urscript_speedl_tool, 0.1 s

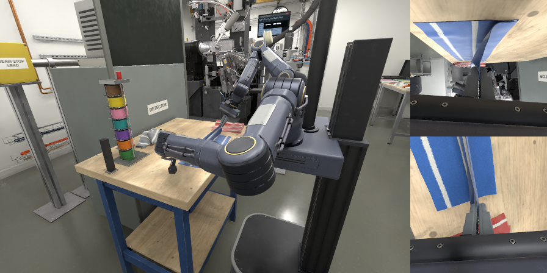R 91 353 1076, -44 89 9, -78 -43 45, 2. L -72 348 736, 26 48 84, -92 -15 36, 2. Base. Camera 1247, -1 37 93, 100 3 0

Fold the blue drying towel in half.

speedl(in_tool([0.003, 0.089, -0.022, 0.37, -0.07, -0.07]), a=5) # right
rq_move(255) # right
speedl(in_tool([-0.042, 0.075, -0.022, 0.25, -0.55, 0.12]), a=5) # left
rq_move(255) # left
set_base([0.000, 0.000, 0.00])
